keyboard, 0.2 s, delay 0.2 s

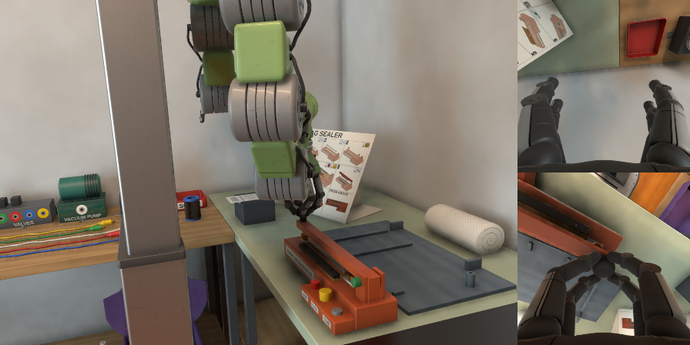R 94 341 1072, 0 100 0, -72 0 70, 8, tips 19 -11 145, 18 13 145, -18 12 146, -18 -12 146. L -147 144 1644, -2 97 26, -99 2 -15, 126, tips 18 74 147, 18 -74 147, -18 -74 147, -18 74 147. Base. Camera 472, -1 22 98, 100 6 0

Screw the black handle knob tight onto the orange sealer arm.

R> e10 x8
